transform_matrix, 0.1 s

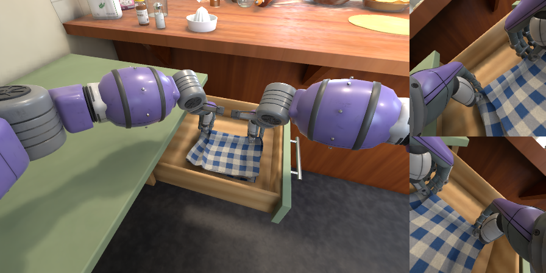R 626 -101 718, -7 0 -100, 100 -6 -7, 0, tips 17 44 121, 21 58 125, 4 56 125, -13 52 122. L 655 45 719, -6 2 -100, -96 26 6, 0, tips 15 -43 122, 22 -57 125, 4 -57 125, -13 -52 122. Base. Head 6 46. Camera 207 8 1149, 69 7 -72, 10 -100 0
right matrix: 0.063 0.996 -0.068 0.626 0.998 -0.063 0.000 -0.101 -0.004 -0.068 -0.998 0.718; gripper: 0.000; thumb: 0.017 0.044 0.121; index: 0.021 0.058 0.125; middle: 0.004 0.056 0.125; ring: -0.013 0.052 0.122
left matrix: -0.265 -0.962 -0.063 0.655 -0.964 0.265 0.017 0.045 0.000 0.065 -0.998 0.719; gripper: 0.000; thumb: 0.015 -0.043 0.122; index: 0.022 -0.057 0.125; middle: 0.004 -0.057 0.125; ring: -0.013 -0.052 0.122
base: 0.000 0.000 0.000
head: 0.100 0.800

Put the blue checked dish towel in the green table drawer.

right matrix: 0.063 0.996 -0.069 0.630 0.998 -0.063 0.004 -0.102 0.000 -0.069 -0.998 0.716; thumb: 0.018 0.059 0.115; index: 0.020 0.043 0.119; middle: 0.004 0.051 0.122
left matrix: -0.274 -0.959 -0.071 0.659 -0.962 0.274 0.017 0.044 0.004 0.073 -0.997 0.717; thumb: 0.018 -0.061 0.114; index: 0.020 -0.043 0.119; middle: 0.005 -0.050 0.122
head: 0.097 0.800
